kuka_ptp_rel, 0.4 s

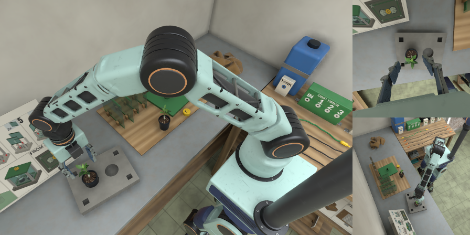R joints -47 49 -8 81 9 50 32, 467 388 167, 0 1 -100, 6 -100 -1, 74. Torso joints 439. Base. Camera 35 426 869, 39 -48 -78, -73 -69 6

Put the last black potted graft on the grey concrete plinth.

PTP_REL {A1 3.13, A2 -8.64, A3 -1.20, A4 8.72, A5 -0.23, A6 0.37, A7 -8.06}
GRIP(76.7)
